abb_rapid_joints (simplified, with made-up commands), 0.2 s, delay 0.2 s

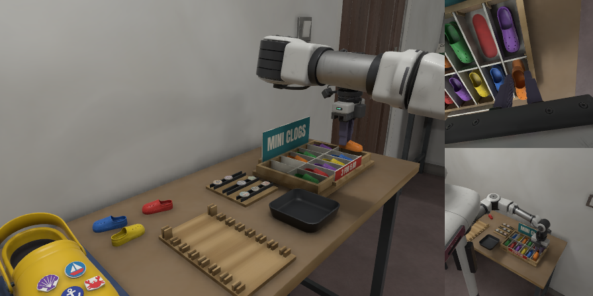R joints 17 96 96 98 -95 -83 -92, 457 -479 70, 0 0 -100, -37 -93 0, 21. Torso joints 621. Base. Camera 403 514 385, 40 -85 -33, -91 -41 -3
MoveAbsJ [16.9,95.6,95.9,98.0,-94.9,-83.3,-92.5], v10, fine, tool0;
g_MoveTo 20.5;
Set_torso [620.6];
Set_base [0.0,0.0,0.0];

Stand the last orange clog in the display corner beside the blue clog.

MoveAbsJ [16.8,95.2,96.2,98.1,-94.4,-83.0,-92.5], v30, fine, tool0;
g_MoveTo 0.1;
Set_base [-0.2,0.0,0.0];
